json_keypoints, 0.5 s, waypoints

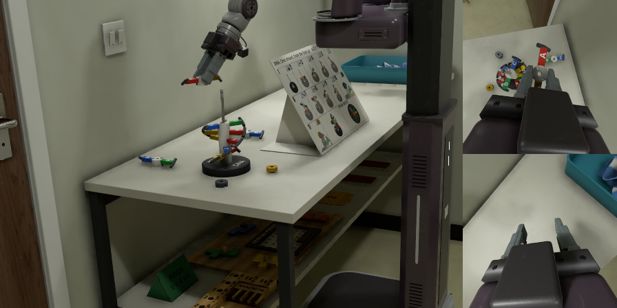R 276 -559 1004, 46 -37 -80, -63 -78 0, 60. L 371 371 1041, 29 57 -77, 91 -42 2, 30. Base. Camera -517 1851 1350, 46 -84 -29, -88 -47 -6
{"right": {"points": [220.9, -514.0, 1100.6, 301.3, -528.0, 1004.0, 251.2, -589.9, 1004.1]}, "left": {"points": [337.0, 302.8, 1133.5, 393.9, 360.6, 1041.6, 348.9, 381.6, 1040.4]}, "base": [0.0, 0.0, 0.000]}

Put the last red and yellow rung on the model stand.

{"right": {"points": [220.1, -513.7, 1100.9, 300.5, -527.7, 1004.3, 250.4, -589.7, 1004.5]}, "left": {"points": [272.9, 327.8, 1156.9, 287.3, 400.3, 1061.8, 267.3, 401.3, 1061.7]}, "base": [0.2, 0.1, 0.000]}
